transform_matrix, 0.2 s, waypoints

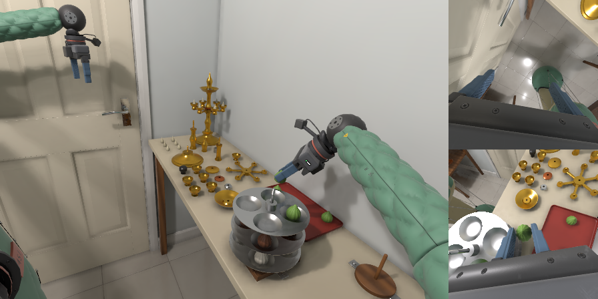R 741 -250 182, -17 62 -77, 96 27 0, 31. L 511 558 358, 0 0 -100, 0 -100 0, 110. Base. Camera 161 -530 521, 69 60 -40, 68 -73 6
right matrix: -0.206 0.964 -0.169 0.741 0.741 0.267 0.617 -0.250 0.639 0.002 -0.769 0.182; gripper: 0.031
left matrix: 1.000 0.001 -0.001 0.511 0.001 -1.000 -0.002 0.558 -0.001 0.002 -1.000 0.358; gripper: 0.110
base: 0.000 0.000 0.000

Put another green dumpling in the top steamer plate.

right matrix: -0.206 0.963 -0.174 0.699 0.739 0.269 0.617 -0.264 0.641 -0.001 -0.767 0.190
left matrix: 1.000 0.001 -0.001 0.511 0.001 -1.000 0.000 0.558 -0.001 0.000 -1.000 0.358
